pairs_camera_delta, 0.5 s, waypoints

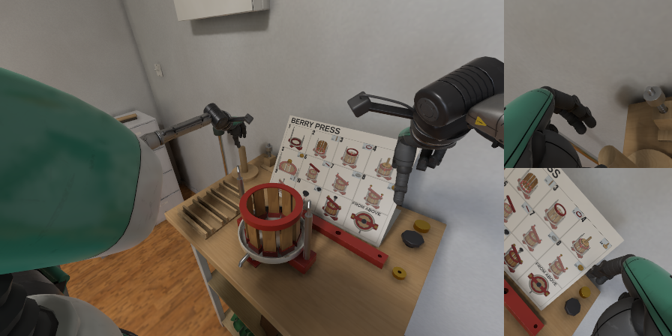R 286 22 443, 9 83 55, 48 -52 71, 96, tips 15 -12 123, 23 106 124, 6 106 125, -10 40 66, -21 39 60. L -47 -114 933, 16 66 73, -22 75 -63, 44, tips 15 -17 125, 23 -76 126, 6 -76 126, -10 -40 66, -22 -39 59. Base. Camera 580, -10 -83 -54

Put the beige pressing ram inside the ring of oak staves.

R: position x=+0 y=+0 z=+0 thumb thumb_x=+0 thumb_y=+0 thumb_z=+0 index index_x=+0 index_y=+0 index_z=+0 middle middle_x=+0 middle_y=+0 middle_z=+0 ring ring_x=+0 ring_y=+0 ring_z=+0 little little_x=+0 little_y=+0 little_z=+1 | L: position x=+3 y=+23 z=+16 rotation rx=+0.5 ry=-0.1 rz=+0.0 grip=-2 thumb thumb_x=+0 thumb_y=-2 thumb_z=+0 index index_x=+0 index_y=+2 index_z=+0 middle middle_x=+0 middle_y=+1 middle_z=+0 ring ring_x=+0 ring_y=-1 ring_z=-1 little little_x=+1 little_y=+0 little_z=+0 | base forward=+0 left=+0 turn_left=+0.0
